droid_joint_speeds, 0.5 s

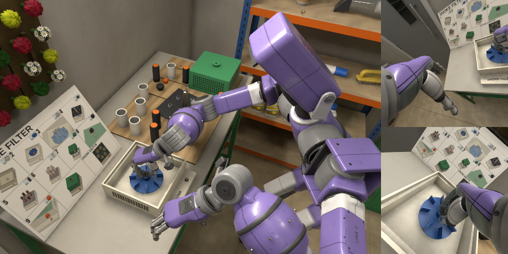R joints 94 12 -58 92 24 -105 71, 597 -10 56, 0 2 -100, 95 -30 -1, 18, tips 14 30 124, 24 63 125, 6 63 125, -10 41 59. L joints 125 68 -70 120 74 -86 50, 503 253 203, 0 0 -100, -100 0 0, 96, tips 15 12 123, 21 -106 124, 4 -106 125, -13 -107 122. Torso joints 363. Base. Camera 536 566 882, -10 -69 -72, -99 11 4

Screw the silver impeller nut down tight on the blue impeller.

[0.77, -0.50, -0.99, -1.22, 1.22, -0.31, 1.97, 0.97, 0.000, 0.000, 0.000, 0.000, 0.000, 0.000, 0.000, 0.000, 0.000, 0.000, 0.001, -0.005, 0.00, 0.00, 0.00, 0.00, 0.00, 0.00, 0.00, 0.00, 0.000, 0.000, 0.000, 0.000, 0.000, 0.000, 0.000, 0.000, 0.000, 0.000, 0.000, 0.000, -0.001, 0.000, 0.000, 0.000]
